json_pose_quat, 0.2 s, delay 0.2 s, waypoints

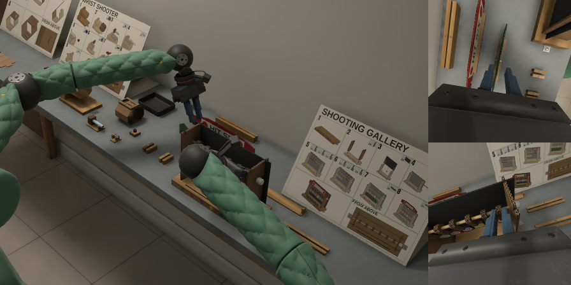R 777 -158 171, 81 -14 -56, -17 -99 0, 11. L 973 188 103, -2 -37 -93, -100 5 0, 24. Base. Camera -215 -821 1124, 64 50 -58, 64 -77 4
{"right": {"position": [0.777, -0.158, 0.171], "rotation": [0.039, 0.881, -0.074, 0.465], "gripper": 0.011}, "left": {"position": [0.973, 0.188, 0.103], "rotation": [0.137, 0.675, -0.713, 0.132], "gripper": 0.024}, "base": [0.000, 0.000, 0.000]}

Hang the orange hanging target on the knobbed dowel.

{"right": {"position": [0.786, -0.159, 0.161], "rotation": [0.039, 0.881, -0.074, 0.466], "gripper": 0.021}, "left": {"position": [0.972, 0.187, 0.103]}, "base": [0.000, 0.000, -0.001]}
